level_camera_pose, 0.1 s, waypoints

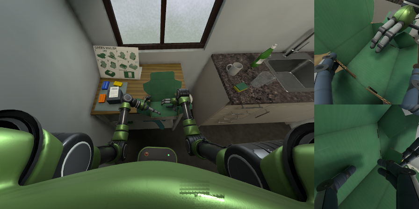R 71 824 432, -71 69 11, -68 -72 10, 50, tips 0 -34 146, 12 33 147, -12 33 147. L -28 785 421, 68 60 42, 56 -5 -83, 126, tips 0 104 126, 12 -76 146, -12 -73 146. Base. Camera 864, 0 88 47, 100 0 0
R518706358429569511432428510050t500500500i500500500m500500500 L493696355568560542556495417126t500500500i500500500m500500500 B500500500

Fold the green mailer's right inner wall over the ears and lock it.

R518708357429569511432428511080t500470499 L492697350568560543558493419126t500500501i500506503m500501500
